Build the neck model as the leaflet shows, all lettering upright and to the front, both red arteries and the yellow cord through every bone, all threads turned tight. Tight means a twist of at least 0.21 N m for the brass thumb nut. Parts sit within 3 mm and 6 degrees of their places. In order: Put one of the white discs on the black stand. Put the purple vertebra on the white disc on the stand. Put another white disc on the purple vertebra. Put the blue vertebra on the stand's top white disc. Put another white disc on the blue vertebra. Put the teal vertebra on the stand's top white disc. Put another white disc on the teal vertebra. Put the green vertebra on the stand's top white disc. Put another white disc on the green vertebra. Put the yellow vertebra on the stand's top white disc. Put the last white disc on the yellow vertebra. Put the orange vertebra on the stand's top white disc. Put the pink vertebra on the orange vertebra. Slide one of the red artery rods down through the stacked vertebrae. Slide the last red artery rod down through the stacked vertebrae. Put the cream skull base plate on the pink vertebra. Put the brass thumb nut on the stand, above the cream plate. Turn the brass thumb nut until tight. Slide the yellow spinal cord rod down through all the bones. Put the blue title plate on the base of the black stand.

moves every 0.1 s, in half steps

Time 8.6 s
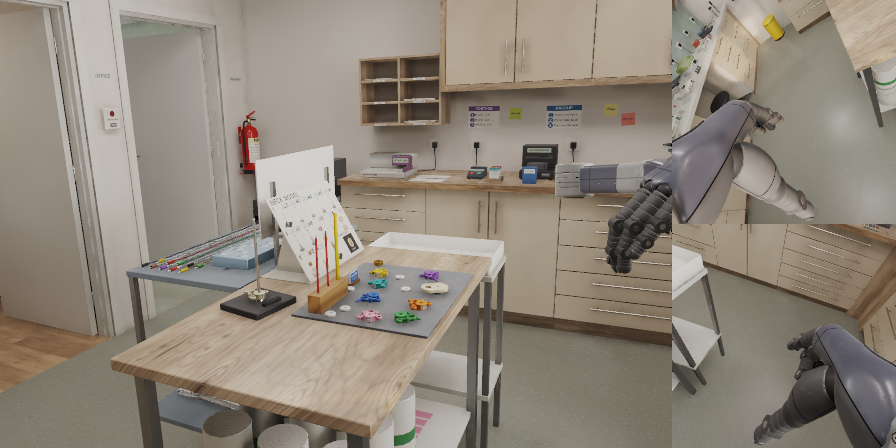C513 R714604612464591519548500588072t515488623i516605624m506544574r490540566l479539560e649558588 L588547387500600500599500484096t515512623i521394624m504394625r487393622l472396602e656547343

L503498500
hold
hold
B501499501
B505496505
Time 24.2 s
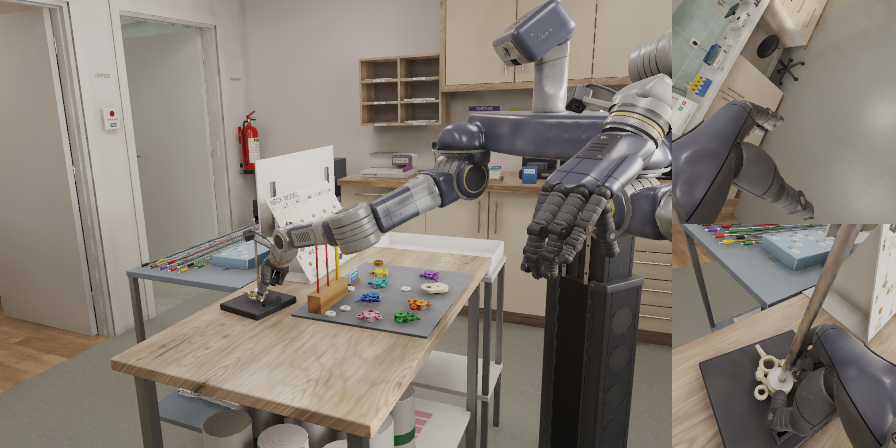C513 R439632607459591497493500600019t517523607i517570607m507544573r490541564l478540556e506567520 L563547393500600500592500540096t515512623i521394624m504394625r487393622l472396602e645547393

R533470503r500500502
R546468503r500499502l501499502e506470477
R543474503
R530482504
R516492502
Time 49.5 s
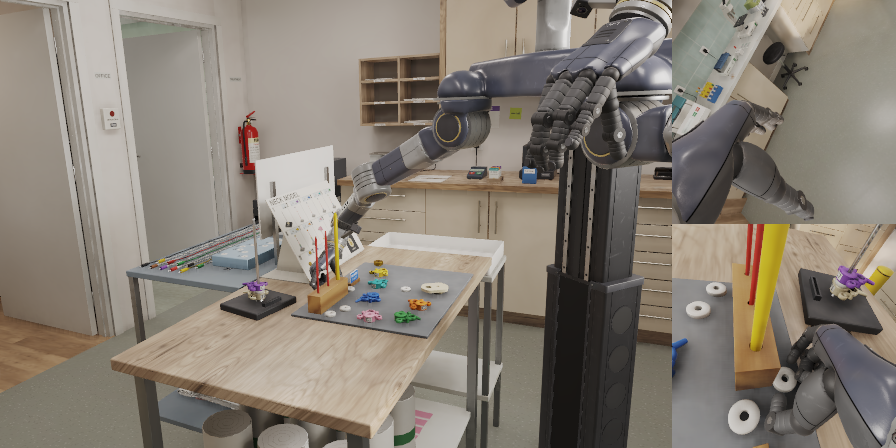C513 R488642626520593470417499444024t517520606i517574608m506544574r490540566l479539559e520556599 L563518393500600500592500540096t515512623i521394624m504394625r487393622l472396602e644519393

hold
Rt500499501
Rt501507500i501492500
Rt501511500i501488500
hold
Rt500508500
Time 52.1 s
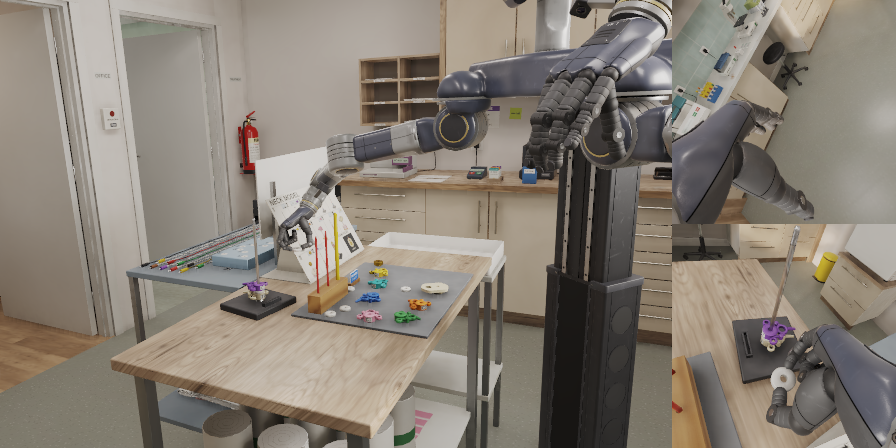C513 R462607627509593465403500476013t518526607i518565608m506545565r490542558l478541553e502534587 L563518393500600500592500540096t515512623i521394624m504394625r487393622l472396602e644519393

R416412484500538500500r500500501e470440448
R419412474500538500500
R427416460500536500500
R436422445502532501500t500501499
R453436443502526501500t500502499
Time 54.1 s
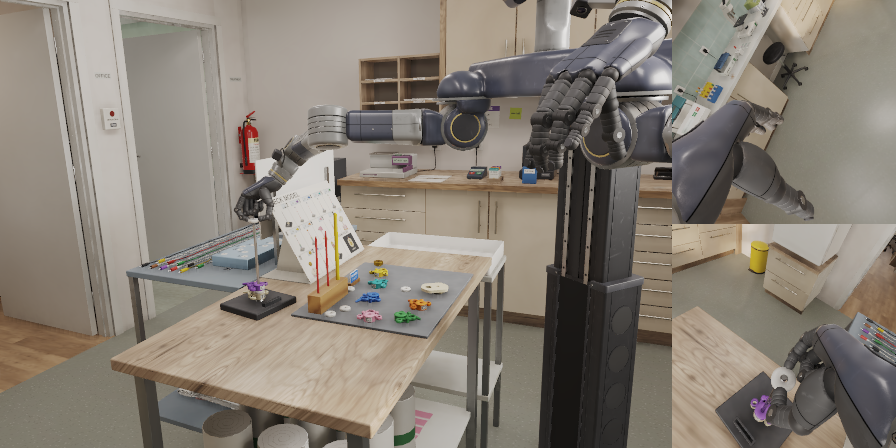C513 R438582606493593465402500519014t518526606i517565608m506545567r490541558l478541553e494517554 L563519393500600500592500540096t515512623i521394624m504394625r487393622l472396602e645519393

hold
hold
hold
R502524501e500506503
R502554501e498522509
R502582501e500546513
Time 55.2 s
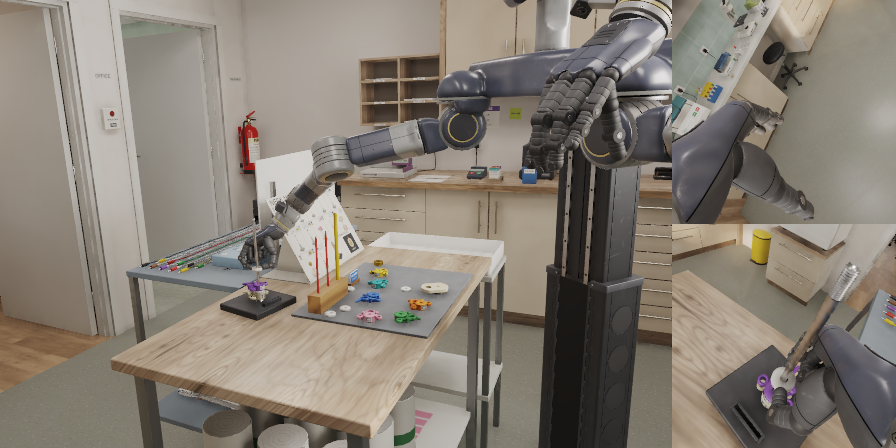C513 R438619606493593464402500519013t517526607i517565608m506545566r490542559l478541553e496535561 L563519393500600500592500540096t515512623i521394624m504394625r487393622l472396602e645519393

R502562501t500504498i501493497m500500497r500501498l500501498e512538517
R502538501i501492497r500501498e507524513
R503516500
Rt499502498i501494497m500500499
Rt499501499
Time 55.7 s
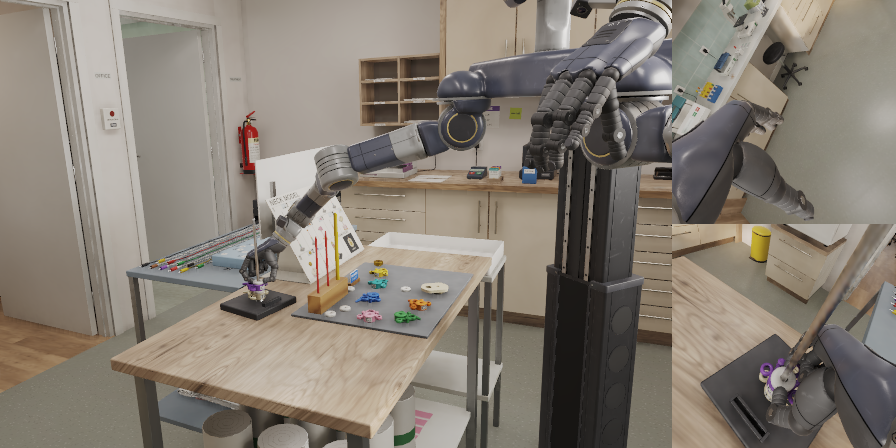C513 R438626606493593465402500519013t518527607i517565608m506545563r490543556l478542551e497541564 L563519393500600500592500540096t515512623i521394624m504394625r487393622l472396602e644519393

Rt499500499i501495498m500500501r500499501l501499501
R502500501i500496498
Rt500501500i500499500r500500501l500500501
Rt500500501i500501500m500500499r500501499l500501499
Rt500498500i500503500
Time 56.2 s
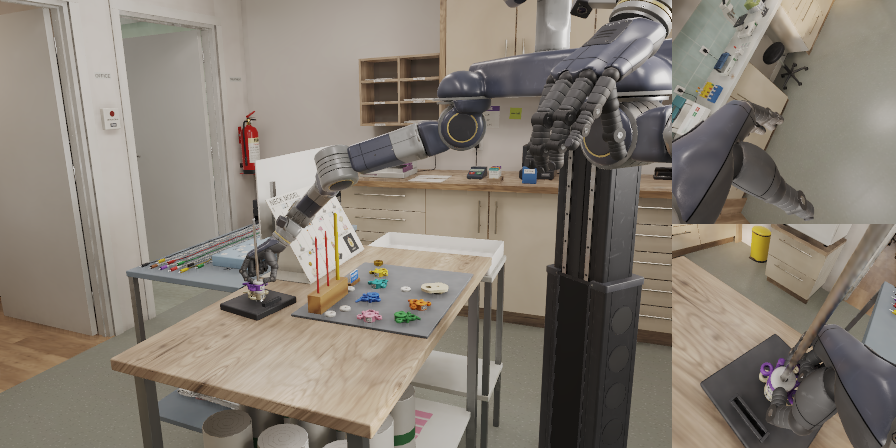C513 R438626606493593465402500519014t518526607i517565608m506545564r490543557l478542552e497541564 L563519393500600500592500540096t515512623i521394624m504394625r487393622l472396602e644519393

Rt500496500i500504500l500500499
Rt499496500i499504500
Rt499499500i499504500m500499503r500499502l500499501
Rm500500506r500498504l500500503
Ri500501499m500498507r500499503l501499503
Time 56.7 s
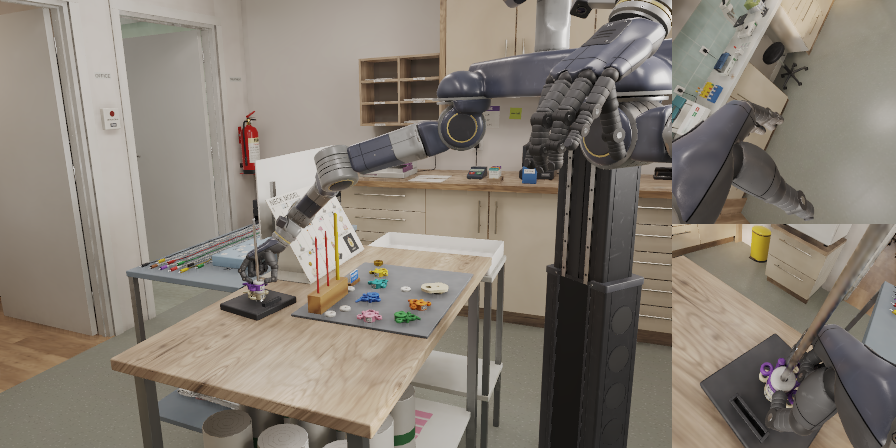C513 R438627606493593465402500519020t517523607i517571608m506544567r490541559l478541553e497541564 L563519393500600500592500540096t515512623i521394624m504394625r487393622l472396602e644519393

Rm500500506r500497504l501497504
R502494501i500499500m500500505r500498504l501498505
R502484507l500500503
R505474517m500500502r500500502l500501503
R510470533m500500501r500500502l500500502
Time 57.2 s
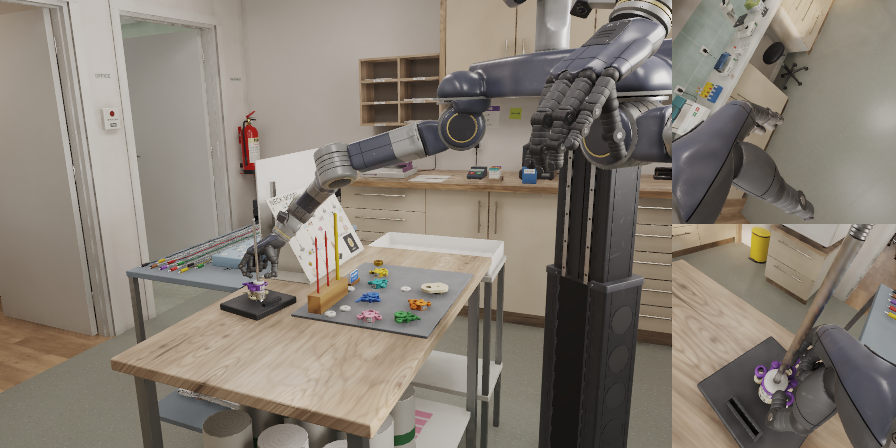C513 R438623609493593465402500519019t517523607i517570608m506543574r490539564l478540558e497540564 L563519393500600500592500540096t515512623i521394624m504394625r487393622l472396602e644519393

R513468546
R509472540r500501501
R508482529r500501501
R504492514
R502496504
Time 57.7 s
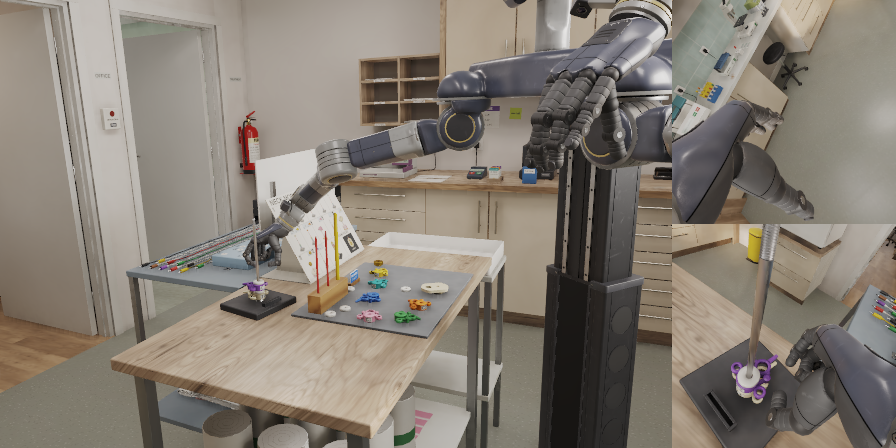C513 R440618617493593465402500519019t517523607i517570608m506544574r490540566l478539560e497538570 L563518393500600500592500540096t515512623i521394624m504394625r487393622l472396602e644519393

hold
hold
hold
Rt500498503i499504505
Rt501489513i498514514
Rt502478517i498527516
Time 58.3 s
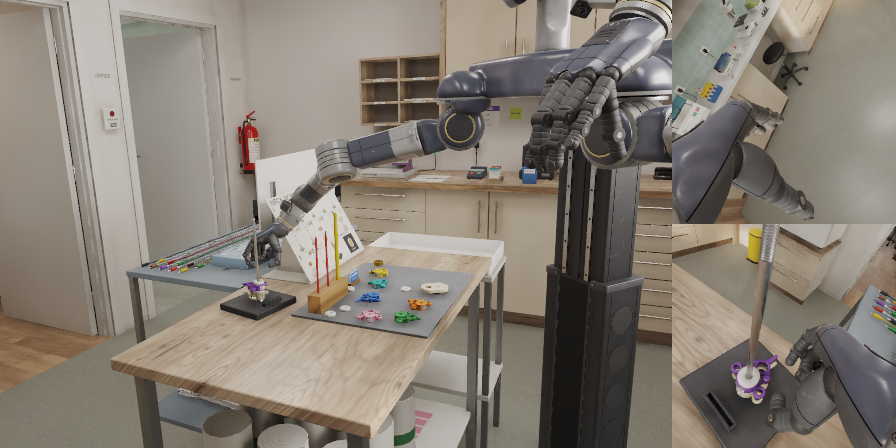C513 R440618617493593465402500519025t517520611i515576615m506544574r490540566l478539560e497538570 L563519393500600500592500540096t515512623i521394624m504394625r487393622l472396602e644519393

Rt498471512i500529509
Rt499477504
Rt498487500i501508499
Rt499495499
Rt499497499
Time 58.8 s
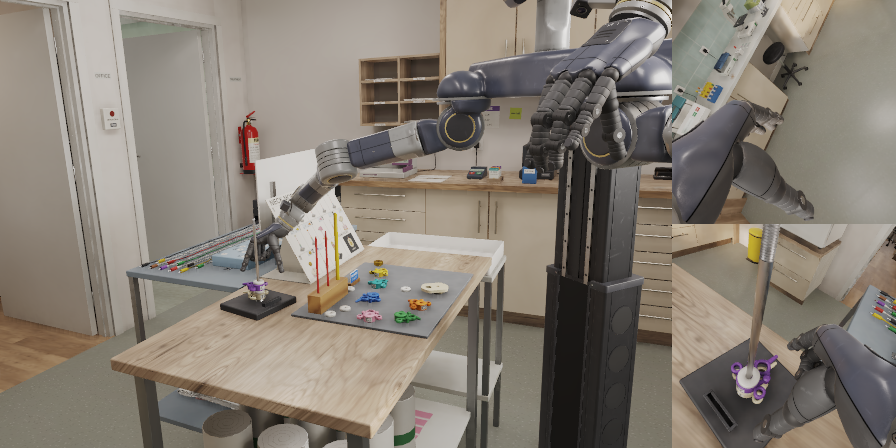C513 R440618617493593465402500519070t516489624i515605624m506544574r490540566l478539560e497538570 L563519393500600500592500540096t515512623i521394624m504394625r487393622l472396602e644519393

R506498502t499507501i500496501
R525494510t500515501i500489501e498494506
R550488521497502500500t500514501i500488500e498488509
R580482535494502498500i500491499e501488518
R604478546492502497500i500492500e505488529
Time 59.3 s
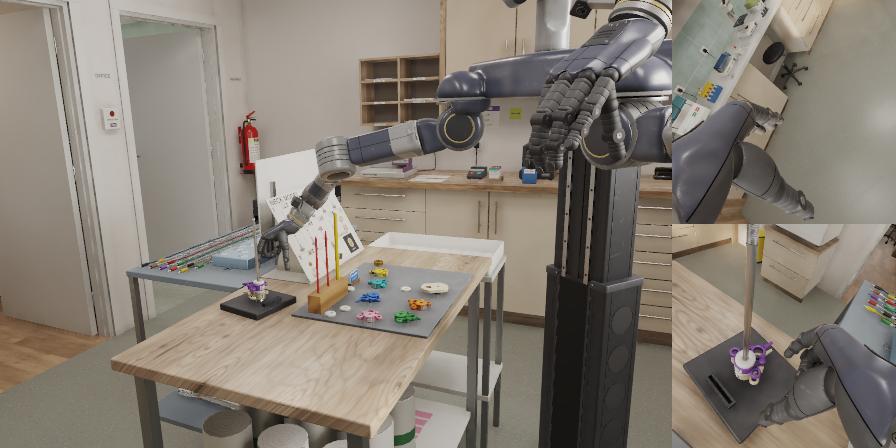C513 R450616621493593463402501520048t515504626i515591625m506544574r490540566l478539560e497536572 L563519393500600500592500540096t515512623i521394624m504394625r487393622l472396602e644519393

R617476552492502497500t500502498i500494500e509490540
R622476553492502497500t500499500i500494500e513492548
R622478548492502497500t500505501i500491500m500500498r500500499l501500499e518500552
R624484539494502498500t500502500i500499500m500500501r500500501l501500500e520504552
R628498519494502498500t500507500i500496500m500500499r500500499l500500499e521510545
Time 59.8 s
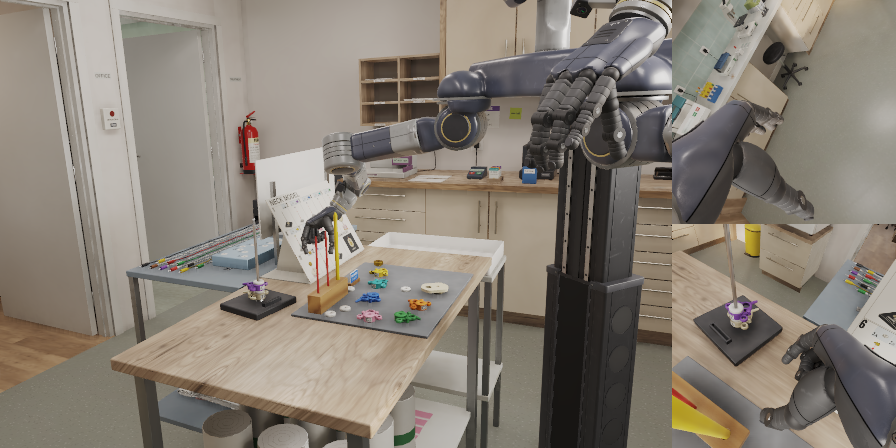C513 R483610634494591458403504523040t515507625i515580625m506544573r490540565l479539559e501535585 L563518393500600500592500540096t515512623i521394624m504394625r487393622l472396602e644519393

R628510496493502499500t500502499i500505500m500500501r500500501l500500501e521518535
R618526466496502502500e516528518
R605542440498502503500e511538499
R582552422499500504500e506546482
R561556416501500506500e504542475
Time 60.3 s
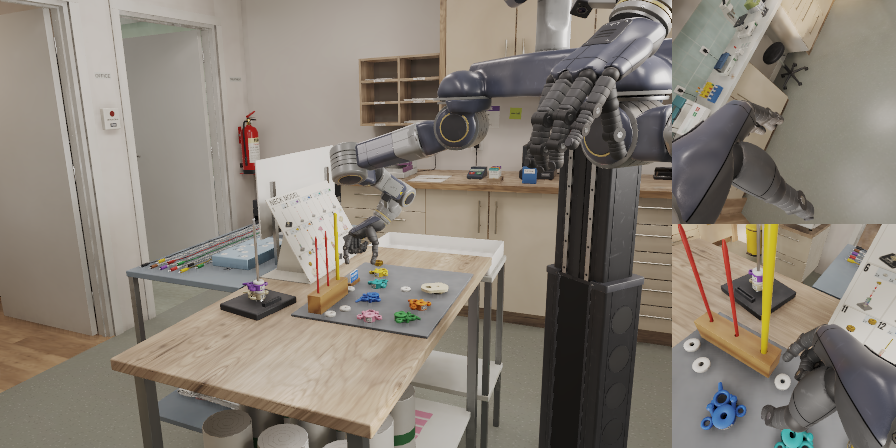C513 R513619623491589456403502525040t515509624i515585625m506544574r490540566l479539560e505543587 L563518393500600500592500540096t515512623i521394624m504394625r487393622l472396602e644519393

R542546431e503532477
R524530453500500503500e502522484
R513516477
R505504494
hold
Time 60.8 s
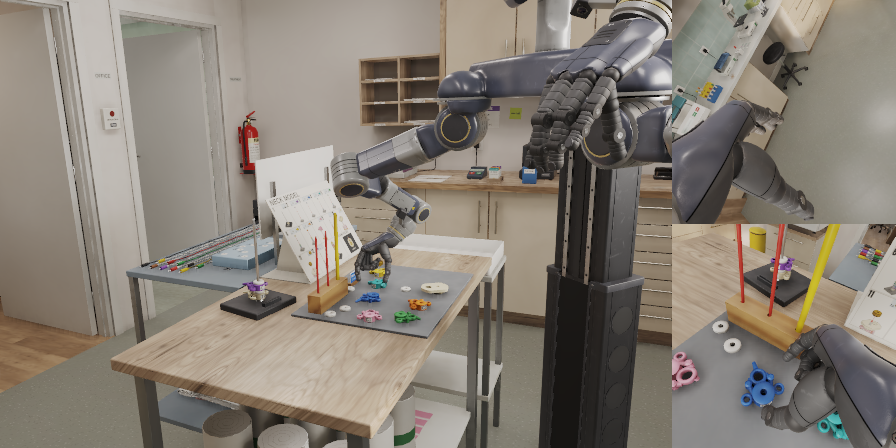C513 R519626611488589456403499525041t515509624i515585625m506544574r490540566l479539560e505548583 L563519393500600500592500540096t515512623i521394624m504394625r487393622l472396602e644519393

hold
R499512492
R496526482
R496536476
R496538479
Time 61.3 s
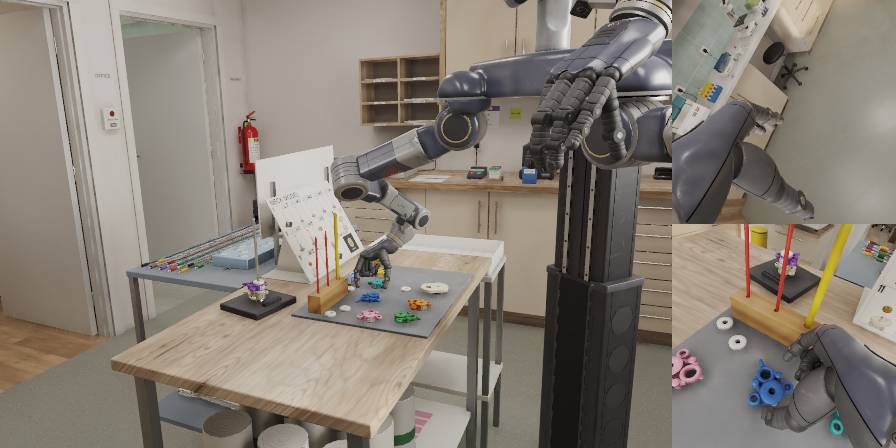C513 R518631608489589456403500525041t515509624i515585625m506544574r490540566l479539560e505551581 L563519393500600500592500540096t515512623i521394624m504394625r487393622l472396602e644519393

R497536488e505512497
R500530497
R503516500
hold
hold
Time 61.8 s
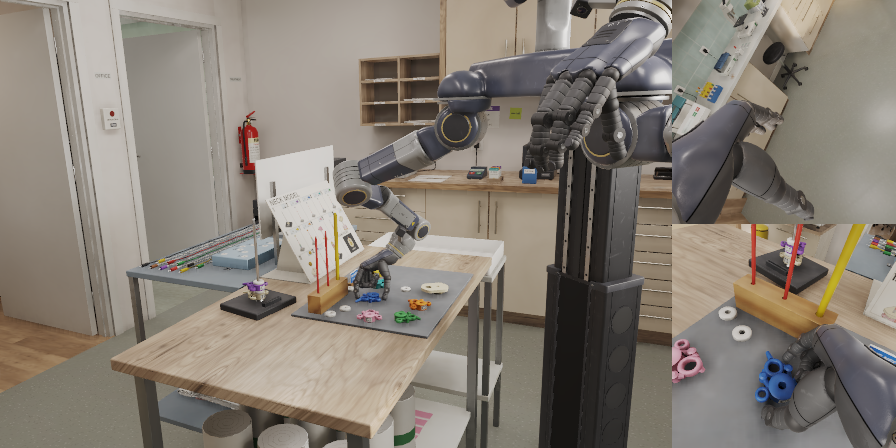C513 R517637606489589456403500525041t515509624i515585625m506544574r490540566l479539560e506553581 L563519393500600500592500540096t515512623i521394624m504394625r487393622l472396602e644519393

hold
Rt500509500i500492500
R502500501t500513500i500488500
Rt500512500i500488500
Rt500510500i500488500
Rt500498500i500498499l500500499
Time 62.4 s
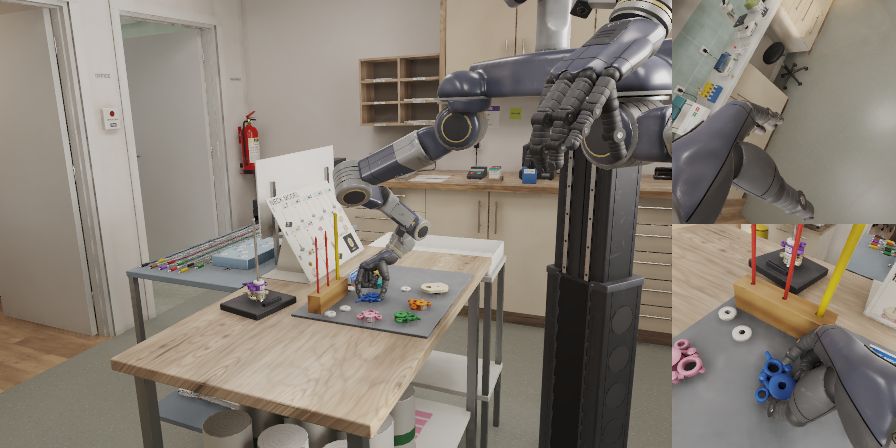C513 R517637606489589456403500525026t515519624i515576626m506544574r490540566l479539560e506553581 L563519393500600500592500540096t515512623i521394624m504394625r487393622l472396602e644519393

Rt500503499i500494498m500500499r500500498l500500498
Rt500508499i501490498m500500497r500500497l501500497
Rt501511498r500500497
R502488501t500512498i501489498m500500497r500500497l501500497
R502466501t500513498i501488498m500500497r500500497
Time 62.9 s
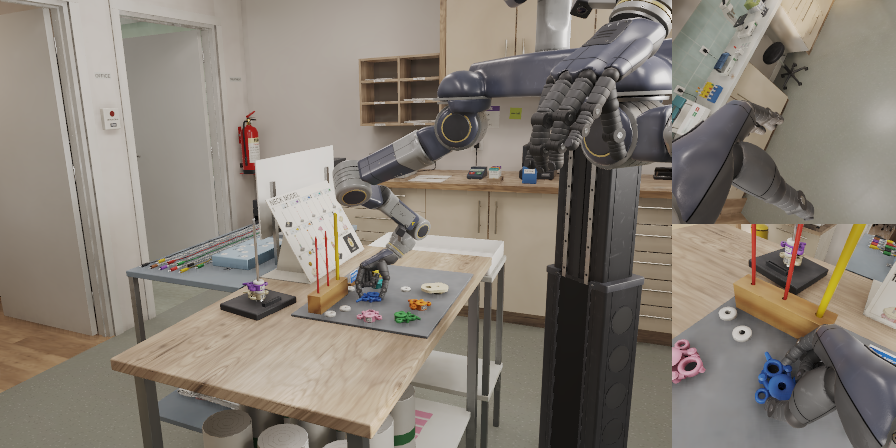C513 R517636606489589456403500525025t515519624i515574625m506544571r490540563l479539557e506553580 L563519393500600500592500540096t515512623i521394624m504394625r487393622l472396602e644519393

R497440498m500500497r500500497l500500498e479466491
R489414491498504499500t501512498m500500497r500500497l500500498e471448482
R481396485497508500500e465436470
R475390480499508502500m500500497r500501497l500501498e464426462
R472388478500510500500e467418454
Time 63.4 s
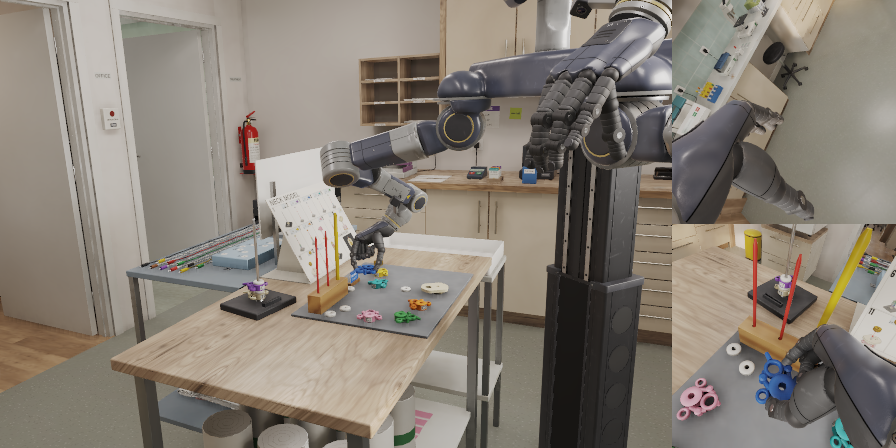C513 R514616604487589457404500529025t515519624i515573625m506544567r491540559l479539554e498538574 L563519393500600500592500540096t515512623i521394624m504394625r487393622l472396602e644519393

R469386478500512500500m500500497l500501498e474414446
R465386480499512502500m500501498r499501498e480410441
R457390484497516500500e489408430 Le498500499
R443398491497522500500e497406416
R428408497500528500500m500501499r500502499l500501499e511412402
